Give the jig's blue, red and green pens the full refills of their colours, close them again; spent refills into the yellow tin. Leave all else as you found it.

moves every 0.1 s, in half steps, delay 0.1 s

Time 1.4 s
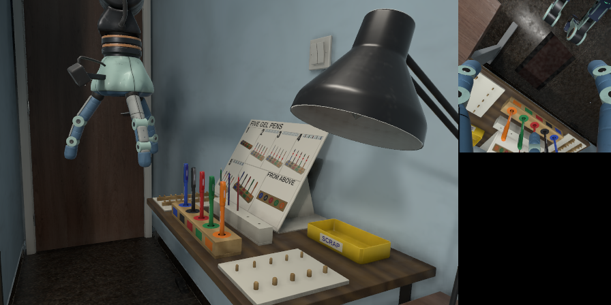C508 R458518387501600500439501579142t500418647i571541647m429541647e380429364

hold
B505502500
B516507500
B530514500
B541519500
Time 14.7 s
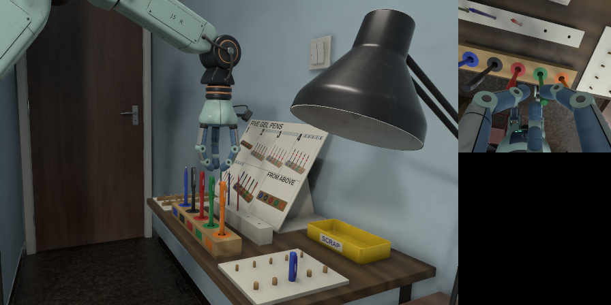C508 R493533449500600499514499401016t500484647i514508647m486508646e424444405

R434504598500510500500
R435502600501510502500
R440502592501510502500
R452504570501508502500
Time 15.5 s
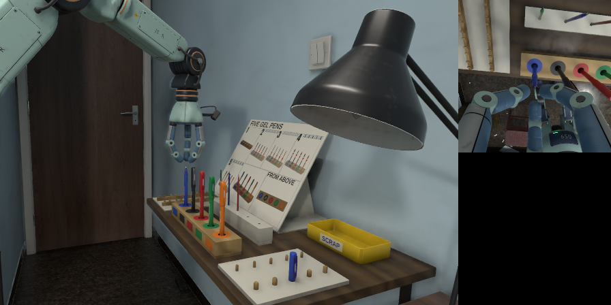C508 R473534480500600500502500400016t500484647i514508647m486508646e420447417

R500500500500500500500
hold
R500504500
R502524499
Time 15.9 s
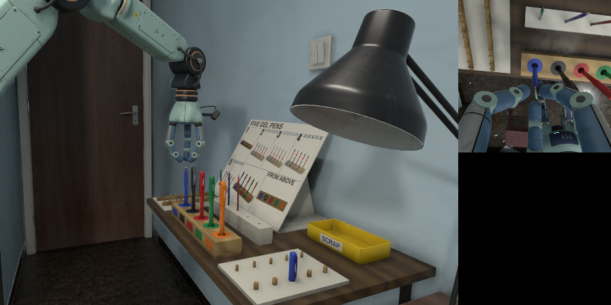C508 R473534480500600500502500400016t500484647i514508647m486508646e420446417

R502544499
R502548499
R499542498
R499524498
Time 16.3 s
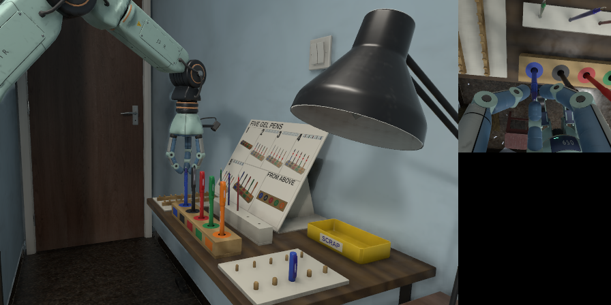C508 R473542480500600500502500400016t500484647i514508647m486508646e421448418

hold
hold
Rt500505500i495497500m504497500
hold
Rt500505500i495497500m504497500
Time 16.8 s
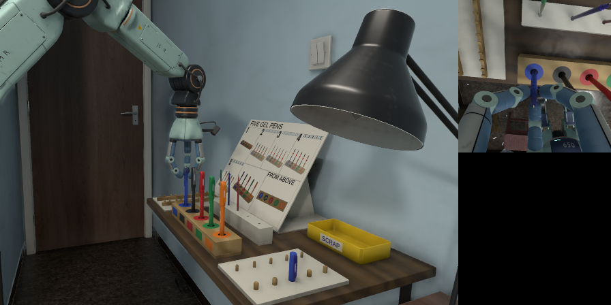C508 R473544479500600500502500400014t500485647i513508647m487508647e422449419

Rt500499500i495497500m504497500
Ri499499499m504497500
Rt500504498i495497497m503498498
Rt500511496i489494493m510495494
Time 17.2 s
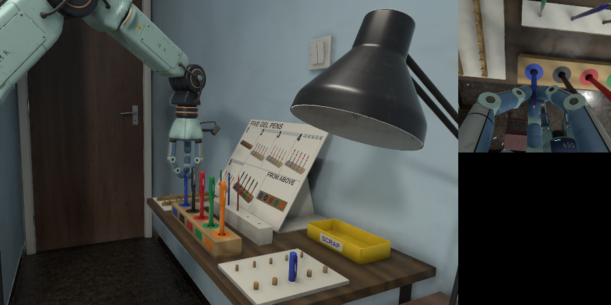C508 R473544479500600500502500400007t500487647i509505648m490505647e422449419

Rt500513494i486492491m513494491
Rt500511495
R500500500500498500500m512493492
R500500500500484500500i486493492
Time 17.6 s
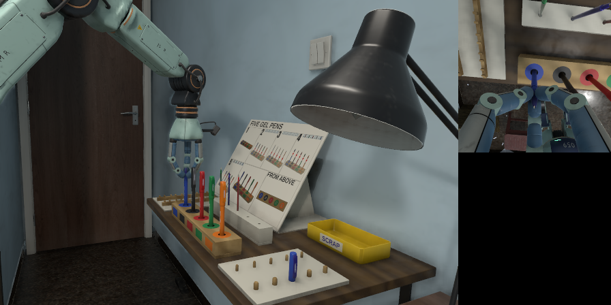C508 R473544479500600500503500400004t500489647i509504647m491505646e422449419

R500500500500468500500
R500500500500454500500
R500498500500440500500
R500498500500420500500i486491491m514495492
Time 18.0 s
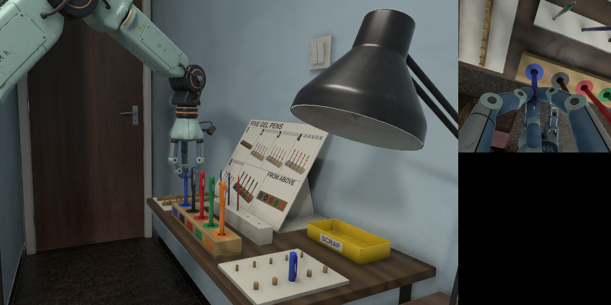C508 R473544479500600500530500405004t500490647i508506646m491503646e422449419

R500500500500410500500t500512494i485489490m516495491
R500500500500442500500t500513493i485488489m518494489
R500498500500478500500t500514492i485487488m519494488
Rt500512494i487488491m517496491
